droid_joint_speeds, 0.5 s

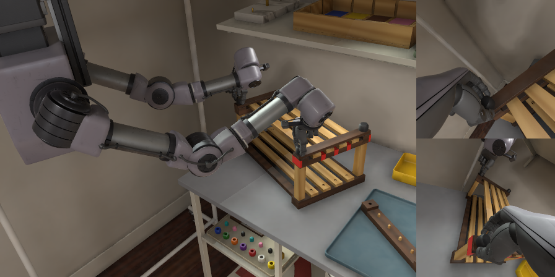R joints 51 2 63 35 -98 -59, 660 -187 231, 0 0 -100, 37 93 0, 27, tips 15 26 124, 22 68 125, 5 68 125, -12 42 56, -28 40 51. L joints 55 -16 40 -46 -102 95, 653 212 232, 0 0 -100, -1 -100 0, 27, tips 14 -26 124, 22 -67 125, 5 -67 126, -12 -42 56, -27 -39 52. Torso joints 688. Base. Camera 86 -1014 924, 27 80 -54, 92 -38 -11

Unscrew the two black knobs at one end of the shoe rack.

[-0.41, -0.40, 0.55, -1.41, 0.49, 1.77, 0.66, 0.001, -0.002, 0.000, 0.000, 0.002, 0.000, 0.000, 0.002, 0.000, 0.000, -0.004, 0.015, 0.001, -0.004, 0.011, -0.55, 0.07, 1.19, 0.57, 0.63, -2.19, 0.66, 0.000, 0.001, 0.000, 0.000, -0.003, 0.000, 0.000, -0.003, 0.000, 0.000, 0.002, 0.009, 0.000, 0.003, 0.011, 0.000, 0.000, 0.000, 0.000]
